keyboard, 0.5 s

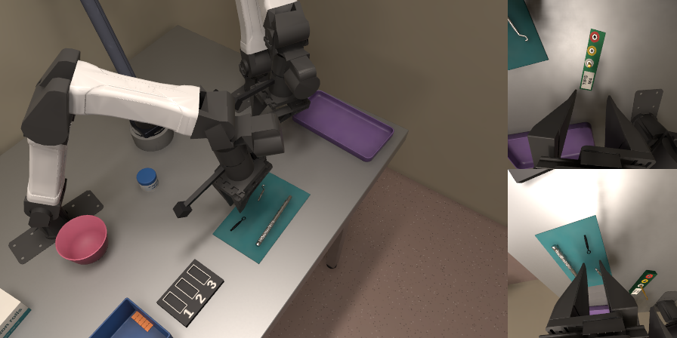R -69 742 461, 16 98 12, -75 4 66, 24. L -17 743 686, -13 99 -2, -49 -4 87, 52. Camera 1604, -3 80 60, 100 4 0

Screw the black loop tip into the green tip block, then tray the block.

R> a3 f39 s15 e2 j2 L> d2 f37 s10 e2 l2
